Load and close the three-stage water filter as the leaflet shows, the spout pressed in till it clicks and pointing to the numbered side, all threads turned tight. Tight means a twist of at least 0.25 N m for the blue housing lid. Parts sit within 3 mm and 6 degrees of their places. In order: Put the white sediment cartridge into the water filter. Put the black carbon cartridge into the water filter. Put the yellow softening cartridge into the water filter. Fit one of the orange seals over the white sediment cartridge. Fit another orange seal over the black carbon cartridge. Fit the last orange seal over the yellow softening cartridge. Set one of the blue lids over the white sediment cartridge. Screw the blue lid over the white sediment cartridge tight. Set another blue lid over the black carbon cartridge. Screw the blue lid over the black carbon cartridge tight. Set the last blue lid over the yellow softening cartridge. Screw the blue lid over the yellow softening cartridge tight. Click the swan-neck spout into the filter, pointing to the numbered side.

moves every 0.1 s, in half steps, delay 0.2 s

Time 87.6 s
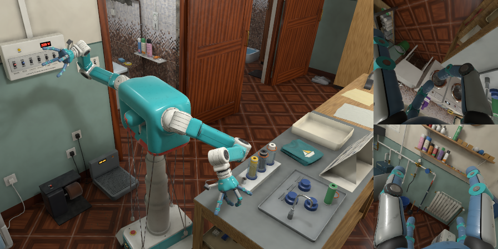C531 R333635630448506415421533551126t500427623i572500623m500572623r428500623e350683725 L547731472531582452454557568014t500514612i596500609m500486611r404500609e566719553

R495500497 L500498500 B497498485
L504500501
hold
hold
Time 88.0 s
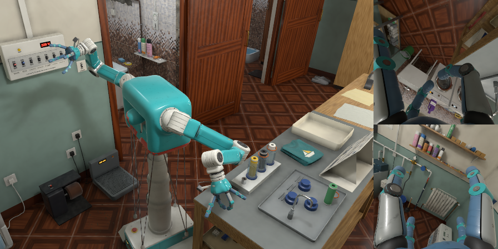C531 R336635639443506418424533556126t500427623i572500623m500572623r428500623e359683733 L540731468528582450459557571014t500514612i596500609m500486611r404500609e563719548

hold
hold
R499498498
hold
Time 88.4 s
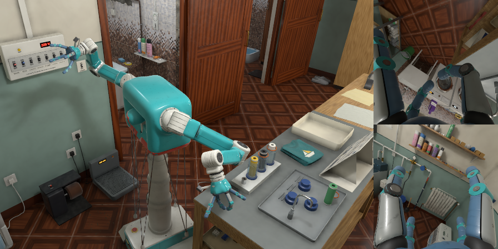C531 R336635640443506418424533556126t500427623i572500623m500572623r428500623e359683733 L539731468527582450459557571014t500514612i596500609m500486611r404500609e563719548

hold
B500500500
B497500501
B492500502
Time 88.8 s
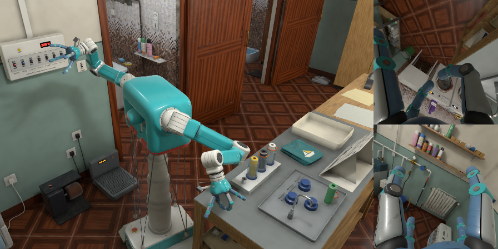C531 R336635640443506418424533556126t500427623i572500623m500572623r428500623e359683733 L539731468527582450459557571014t500514612i596500609m500486611r404500609e563719548

B486500503
B480500504
B474500504
B468501504
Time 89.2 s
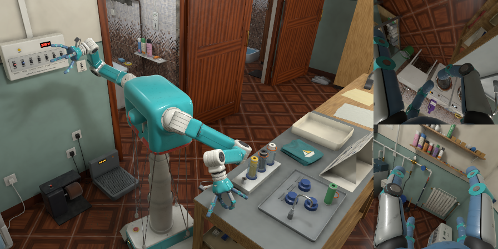C531 R338635640443507418424533555126t500427623i572500623m500572623r428500623e362683735 L543731470528582450459557571014t500514612i596500609m500486611r404500609e567719550

B462501505
B456501508
B451501509
B446501511
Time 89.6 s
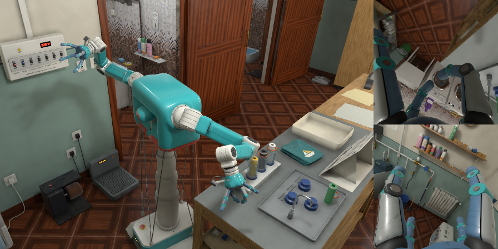C531 R350635645445507417423533554126t500427623i572500623m500572623r428500623e372683740 L558731479529582450458557570014t500514612i596500609m500486611r404500609e580719559

B442501514
B438501516
B436501518
B433501519
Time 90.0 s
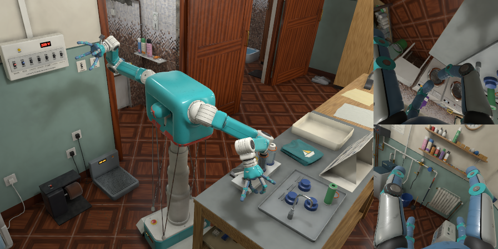C531 R370635654447506416421533552126t500427623i572500623m500572623r428500623e389683750 L582731493530582451456557569014t500514612i596500609m500486611r404500609e602719574

B430501520
L503498503 B429501520
B428501522
R502498499 B427501523
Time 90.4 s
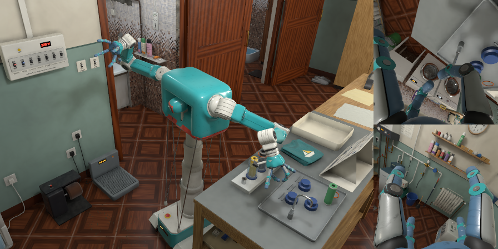C531 R394635666450506414419533549126t500427623i572500623m500572623r428500623e410683762 L612731512532582452453557567014t500514612i596500609m500486611r404500609e629719594

B427500524
L502498499 B428500526
B429499525
B431499526
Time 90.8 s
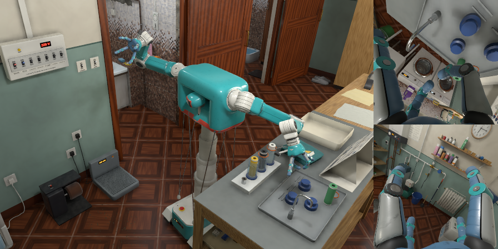C531 R417635678453506412418533547126t500427623i572500623m500572623r428500623e432683776 L639731532533582453451557566014t500514612i596500609m500486611r404500609e657719617

B434498524
B436498523
B440498520
B444498519
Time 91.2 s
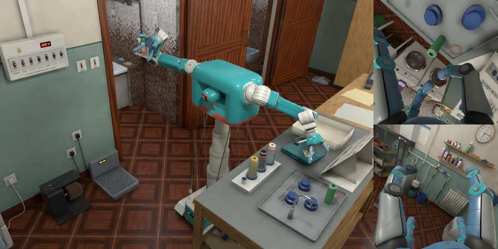C531 R445635692457506410415533542126t500427623i572500623m500572623r428500623e452683788 L675731558536582455448557563014t500514612i596500609m500486611r404500609e684719641

R498498499 L495498497 B448497517
B452497514
B458497510
B463497507
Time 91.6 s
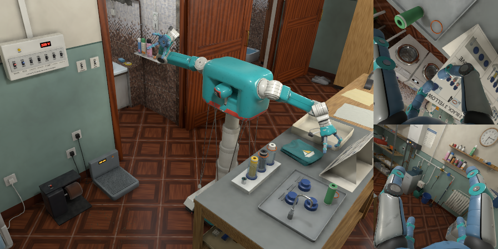C531 R465635702462506408414533538126t500427623i572500623m500572623r428500623e467683799 L700731579538582457445557561014t500514612i596500609m500486611r404500609e706719662

L499498498 B469497504
B475497501
B481497498
R495500497 B488497497
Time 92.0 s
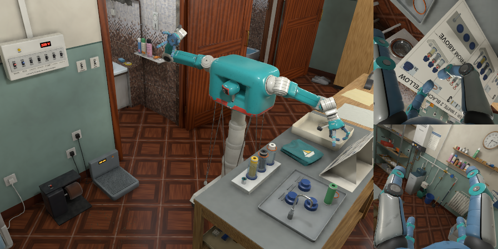C531 R478635709465506407412533535126t500427623i572500623m500572623r428500623e476683805 L718731594539582458443557559014t500514612i596500609m500486611r404500609e720719677

B494497497
hold
hold
hold
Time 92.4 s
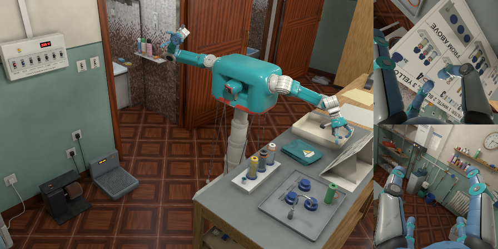C531 R482635713465506406412533535126t500427623i572500623m500572623r428500623e480683809 L722731598539582458443557558014t500514612i596500609m500486611r404500609e725719681

hold
hold
hold
hold
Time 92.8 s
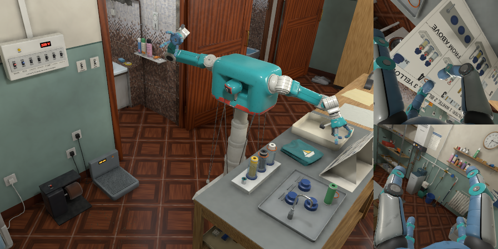C531 R482635713465506407412533535126t500427623i572500623m500572623r428500623e481683810 L722731597539582458443557559014t500514612i596500609m500486611r404500609e725718681

L480498495491476515500 B500500500
L463498491483452529500e494512460
L455504487482440534500e502494460
L455512485483436536500e507480465
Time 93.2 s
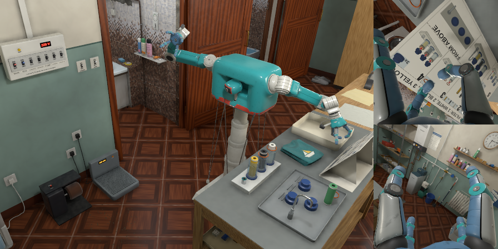C531 R482635713465506407412533535126t500427623i572500623m500572623r428500623e481683810 L720731597538583459436556553014t500514612i596500609m500486611r404500609e724720679

L456518483481434536500e506478467
L460518482480434534500e506478469
L462516481482434534500e503480466
L464516481484432533500e501484465
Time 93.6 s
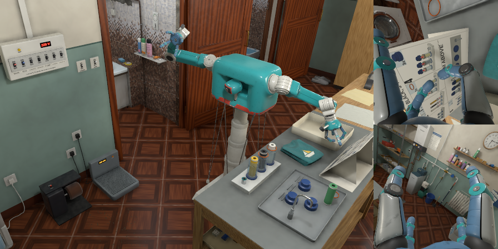C531 R481635713465506407412533535126t500427623i572500623m500572623r428500623e481683810 L710734594534587464409540508014t500514612i596500609m500486611r404500609e725717671

L468518480484432533500e497486466
L472518479485430531500e495492466
L473516476487430528500e495492464
L474516474487430528500e497484466
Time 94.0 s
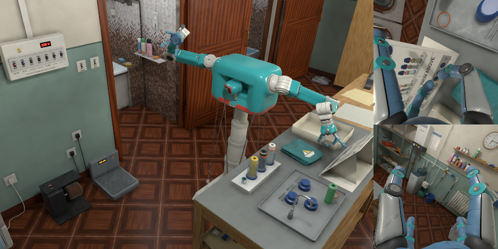C531 R482635713465506407412533535126t500427623i572500623m500572623r428500623e481683810 L703738590530590468409518464014t500514612i596500609m500486611r404500609e725713663

L478518473487430528500e494492469
L483518474489428528500e492492469
L487516473490428525500e492492469
L488516470492428523500e492492469
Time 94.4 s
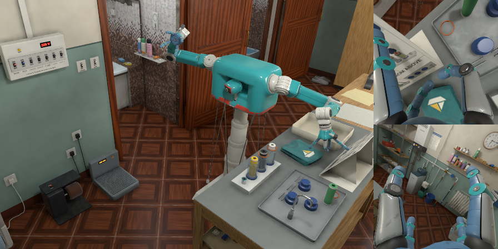C531 R482635713465506407412533535126t500427623i572500623m500572623r428500623e481683810 L697742585525593474438494421014t500514612i596500609m500486611r404500609e724711655

L489516468492428523500e487498468
L493518467492428523500e488496470
L495518466493428520500e484506469
L497516466495426520500e479516468
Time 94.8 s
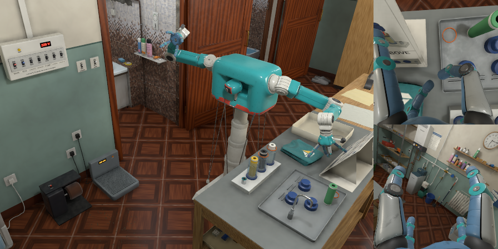C531 R482635713465506407412533535126t500427623i572500623m500572623r428500623e481683810 L694746578520596479490481402014t500514612i596500609m500486611r404500609e722709648

L500516463497426519500e484502469
L504518462496426518500e484500471
L508516461496426516500e477514469
L510518460498426515500
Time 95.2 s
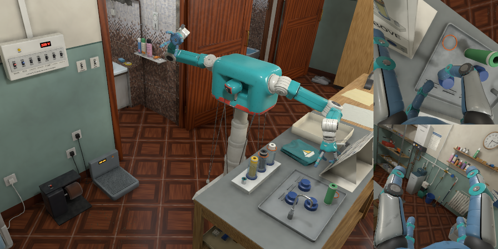C531 R482635713465506407412533535126t500427623i572500623m500572623r428500623e481683810 L693751570514598486553480417014t500514612i596500609m500486611r404500609e718710641

L512518460500426515500
L513520457502424514500
L514522459501424512500
L515524463503424510500
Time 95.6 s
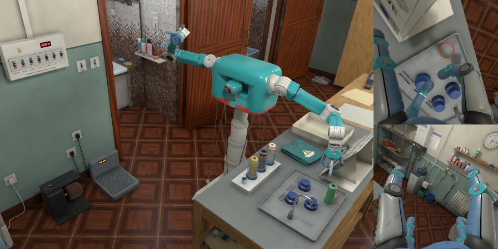C531 R482635713465506407412533535126t500427623i572500623m500572623r428500623e481683810 L695756561509599491591488459014t500514612i596500609m500486611r404500609e712714634

L515528469504426509500
L514530474504428509500
L510536483503438505500e467522478
L506538490503454503500
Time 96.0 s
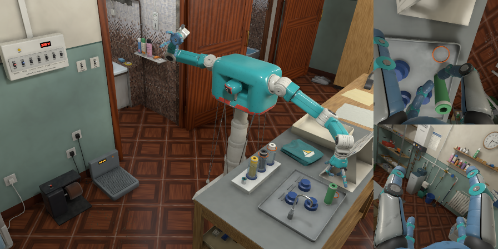C531 R482635713465506407412533535126t500427623i572500623m500572623r428500623e481683810 L698761553503600497599497516014t500514612i596500609m500486611r404500609e705716626

L503524495501474502500
hold
L500498500500500500500
hold
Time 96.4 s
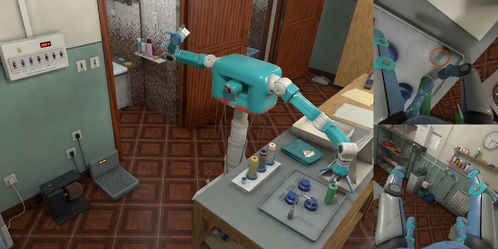C531 R481635713465506407412533535126t500427623i572500623m500572623r428500623e481683810 L699769550500600500587500549014t500514612i596500609m500486611r404500609e699720622

hold
L498518499
L493542496
L490560492
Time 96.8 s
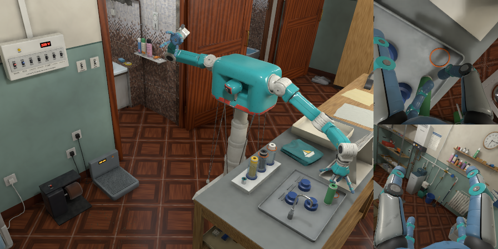C531 R481635713465506407412533535126t500427623i572500623m500572623r428500623e481683810 L699769550500600500587500549014t500514612i596500609m500486611r404500609e699720622

L488566493
L488562495
L492552494
L495538497
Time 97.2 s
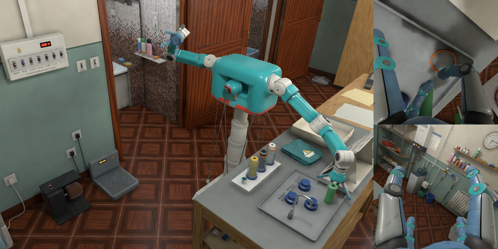C531 R481635713465506407412533535126t500427623i572500623m500572623r428500623e481683810 L697781548500600500587500549014t500514612i596500609m500486611r404500609e695724621

L498524499
L501512502
hold
hold
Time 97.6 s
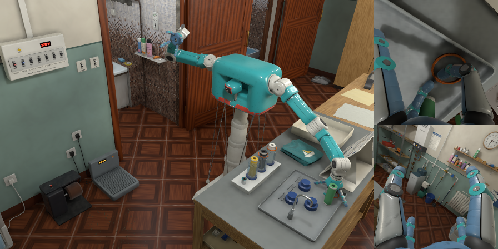C531 R481635713465506407412533535126t500427623i572500623m500572623r428500623e481683810 L696790548500600500587500549014t500514612i596500609m500486611r404500609e690726619

hold
Lt500495500m500505500
hold
Lt500495500m500505500
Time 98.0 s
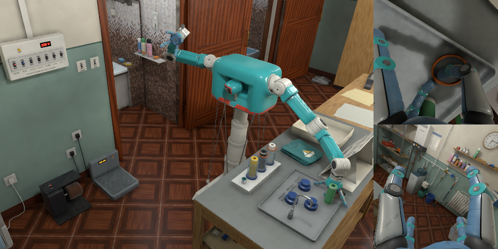C531 R481635713465506407412533535126t500427623i572500623m500572623r428500623e481683810 L696791548500600500587500549014t500513611i596500609m500486611r404500609e690727619

Lt500495500m500505500
Lt500495500m500505500
Lt500496500m500505500
Lt500498498m500504497r501500501
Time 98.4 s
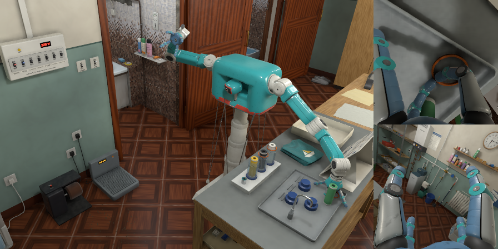C531 R481635713465506407412533535126t500427623i572500623m500572623r428500623e481683810 L696791548500600500587500549002t500507611i596500609m500492611r404500609e690727619

Lt500495495i497500503m500508493r504500503
Lt500493493i494500505m500512489r505500504
Li494500505r505500504
Lt500492494i494500504r505500504
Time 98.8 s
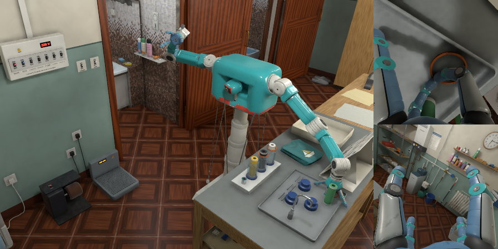C531 R481635713465506407412533535126t500427623i572500623m500572623r428500623e481683810 L696791548500600500587500549000t500505611i596500609m500494611r405500610e690727619

Li495500504r505500504
L500494500i495500504m500512490r506500504
L501488498i495500504r506500504
L502476499i494500504r506500504
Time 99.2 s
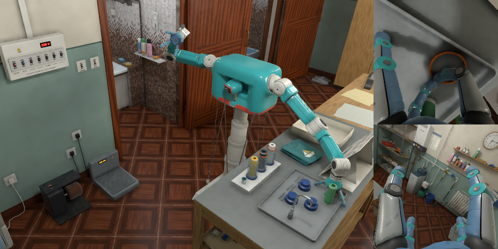C531 R481635713465506407412533535126t500427623i572500623m500572623r428500623e481683810 L696791548500600500587500549000t500505611i591500613m500494611r411500615e690727619

L500458500r506500503
L501436502
L500414500i497500502r503500501e522478505
L500402500i496500502r504500502e521470501
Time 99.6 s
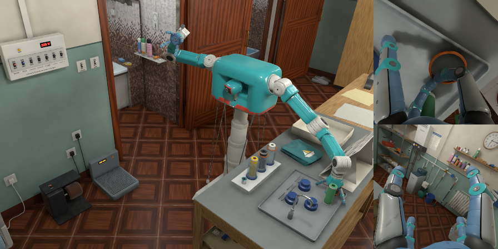C531 R481635713465506407412533535126t500427623i572500623m500572623r428500623e481683810 L696786548500600500587500549000t500505611i585500617m500494611r418500619e692725620

L500394500e520462497
L497406503499518502500e520466499
L487432506495550503500i497500501r502500501e520478505
L478454510493572504500
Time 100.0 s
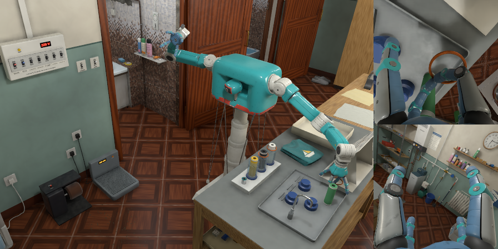C531 R481635713465506407412533535126t500427623i572500623m500572623r428500623e481683810 L696766547500600500587500549000t500505611i581500620m500494611r423500621e697718620

L470464512492576502500i496500502
L462474514492576502500
L457484516490576503500
L457490516490576501500
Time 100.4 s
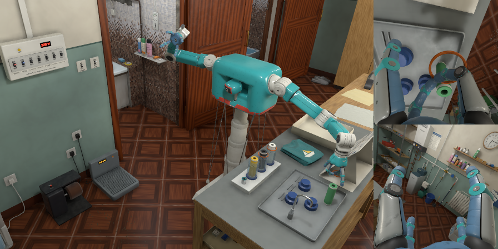C531 R482635713465506407412533535126t500427623i572500623m500572623r428500623e481683810 L692755549498600496599503512000t500505611i578500621m500494611r424500622e702715622

L455492516489576499500e509504512
L455492516487576499500e507508511
L455492516487576499500e507506511
L455492516487576497500
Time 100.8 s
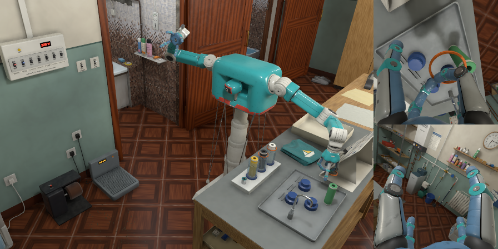C531 R482635713465506407412533535126t500427623i572500623m500572623r428500623e481683810 L681752552494599490586500449000t500505611i576500622m500494611r424500622e705714625

L457492516486576495500
L457490516486576493500
L455492518484574494500
L464494514486558495500
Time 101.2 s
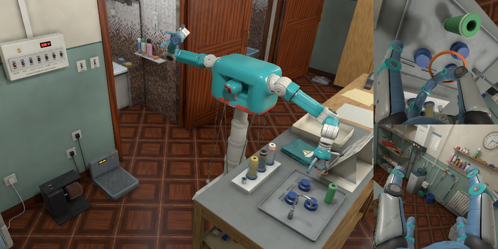C531 R482635713465506407412533535126t500427623i572500623m500572623r428500623e481683810 L671750555490598485544491411000t500505611i576500622m500494611r424500622e707714627

L485496506495528497500
L498496501500506500500
hold
hold
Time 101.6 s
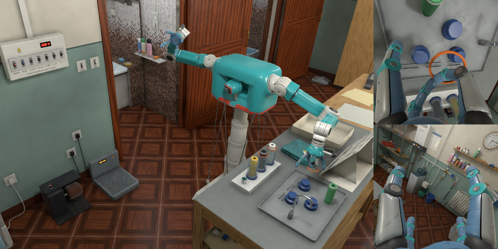C531 R481635713465506407412533535126t500427623i572500623m500572623r428500623e481683810 L664749558487597482504482402000t500505611i576500622m500494611r424500622e708713628

hold
hold
L502498501
hold
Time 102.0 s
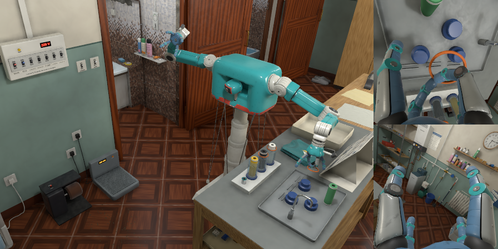C531 R482635713465506407412533535126t500427623i572500623m500572623r428500623e481683810 L664749558487597482505482402000t500505611i576500622m500494611r424500622e708713628

hold
hold
L481496507493532496500
L462492514485564491500
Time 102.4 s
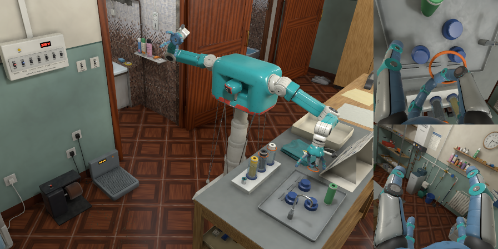C531 R482635713465506407412533535126t500427623i572500623m500572623r428500623e481683810 L664749558487597482505482402000t500505611i576500622m500494611r424500622e708713628

L455490516481574491500e500500500
L453492517480574489500
L453492517480574489500
L457490516480572487500
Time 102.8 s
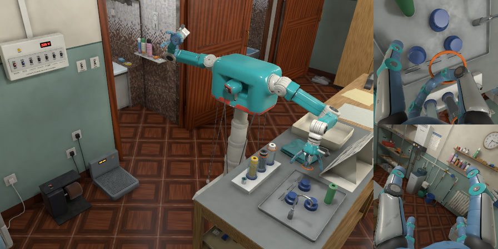C531 R481635713465506407412533535126t500427623i572500623m500572623r428500623e481683810 L657748560485596478468475409000t500505611i576500622m500494611r424500622e709712628

L455492518480572487500
L455492516478572487500
L455492516477572485500
L457492516477572483500
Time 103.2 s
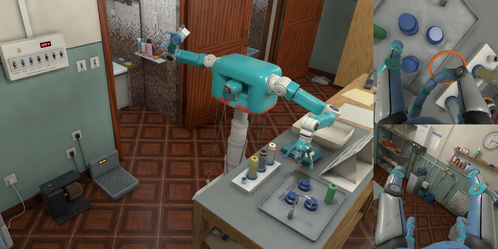C531 R481635713465506407412533535126t500427623i572500623m500572623r428500623e481683810 L647747563481595473423469445000t500505611i576500622m500494611r424500622e709710627

L455490516476572481500
L455492516476570481500
L455492516476570481500
L455492516474570480500
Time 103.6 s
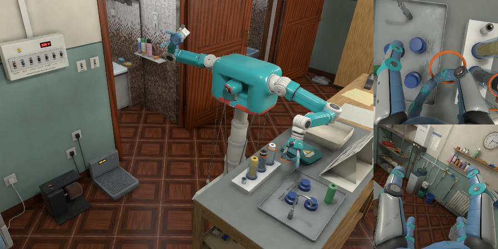C531 R481635713465506407412533535126t500427623i572500623m500572623r428500623e481683810 L638746566478592469404474492000t500505611i576500622m500494611r424500622e708705624

L455490516474570480500
L455490518474568478500
L457492516473568476500
L455492516473568476500e480480478
